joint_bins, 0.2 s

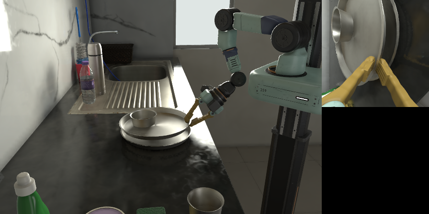R joints 95 73 132 -41 -65 -111, 169 -271 906, 55 -50 -67, -49 46 -74, 4. Torso joints 858. Camera 924 298 1340, -68 -64 -37, -68 73 -1

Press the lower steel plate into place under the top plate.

118 121 128 139 142 133 1 128
